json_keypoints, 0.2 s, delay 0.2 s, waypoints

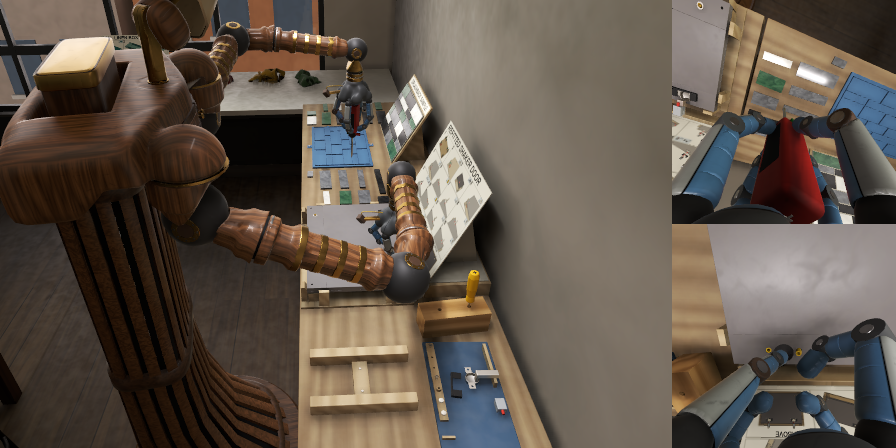R 615 72 102, 0 0 -100, 81 59 0, 21, tips 0 -6 181, 34 0 133, 0 35 132, -34 0 132. L 618 642 282, -2 0 -100, -83 56 2, 35, tips 0 30 176, 27 -2 176, -1 -25 176, -27 1 176. Base. Camera 180 -1121 1097, 17 80 -57, 98 -21 -1
{"right": {"points": [615.1, 72.1, 222.2, 598.5, 59.8, 102.2, 631.3, 83.7, 102.1], "thumb": [0.0, -5.6, 181.3], "index": [34.0, 0.1, 132.6], "middle": [0.0, 34.6, 131.9], "ring": [-34.1, 0.4, 131.7]}, "left": {"points": [620.3, 641.8, 401.5, 595.1, 657.8, 282.1, 640.6, 626.7, 281.0], "thumb": [0.0, 29.7, 176.0], "index": [27.4, -1.8, 176.4], "middle": [-0.9, -25.0, 175.9], "ring": [-27.3, 0.9, 176.2]}, "base": [0.0, 0.0, 0.000]}

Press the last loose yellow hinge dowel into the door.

{"right": {"points": [618.0, 95.7, 210.2, 603.6, 85.5, 90.2, 632.4, 105.8, 90.2], "thumb": [0.0, -0.4, 179.2], "index": [34.5, 0.3, 133.4], "middle": [0.0, 34.7, 131.8], "ring": [-34.2, 0.4, 131.6]}, "left": {"points": [621.1, 642.6, 401.7, 601.7, 654.6, 282.1, 635.6, 631.4, 281.3], "thumb": [-1.0, 6.8, 162.1], "index": [-5.7, -0.2, 155.4], "middle": [0.1, 6.8, 156.0], "ring": [5.7, 1.8, 155.2]}, "base": [0.2, -0.8, 0.000]}
